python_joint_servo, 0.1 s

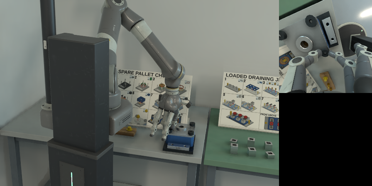R joints -28 48 -71 140 56 56 78, 340 -195 846, 0 0 -100, -99 16 0, 19, tips 0 -23 175, 30 98 175, 0 19 177, -30 102 174. Torso joints 742. Base. Camera -1125 -732 1575, 85 41 -34, 44 -90 3
arm.servo_j([-0.496, 0.844, -1.237, 2.441, 0.978, 0.986, 1.354])
arm.gripper.move(0.019)
arm.move_thumb(0.000, -0.023, 0.175)
arm.move_index(0.030, 0.098, 0.175)
arm.move_middle(0.000, 0.019, 0.177)
arm.move_ring(-0.030, 0.102, 0.174)
torso.move(0.742)
base.move(0.000, 0.000, 0.000)

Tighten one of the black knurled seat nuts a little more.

arm.servo_j([-0.527, 0.910, -1.286, 2.442, 0.993, 1.069, 1.621])
arm.gripper.move(0.004)
arm.move_thumb(0.000, 0.003, 0.163)
arm.move_middle(0.000, -0.020, 0.156)
